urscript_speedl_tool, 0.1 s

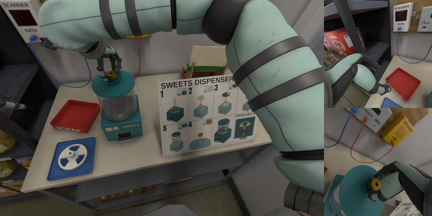R -151 281 385, 0 100 0, 32 0 95, 38, tips 13 14 104, 18 64 105, 3 65 105. L -369 283 255, 25 82 51, 90 0 -44, 46, tips 13 -10 105, 18 -68 105, 3 -69 105. Base. Head -19 42. Camera 570, 3 75 66, 100 -4 0

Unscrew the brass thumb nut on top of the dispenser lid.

speedl(in_tool([0.000, 0.000, 0.000, 0.00, 0.00, -0.08]), a=5) # right
rq_move(153) # right
set_thumb([0.000, 0.040, 0.000]) # right
set_index([0.000, -0.040, 0.000]) # right
set_middle([0.000, -0.040, 0.000]) # right
speedl(in_tool([0.000, 0.000, 0.000, 0.00, 0.00, 0.00]), a=5) # left
rq_move(108) # left
set_thumb([0.000, 0.000, 0.000]) # left
set_index([0.000, 0.000, 0.000]) # left
set_middle([0.000, 0.000, 0.000]) # left
set_base([0.000, 0.000, 0.00])
set_head([0.00, 0.00])
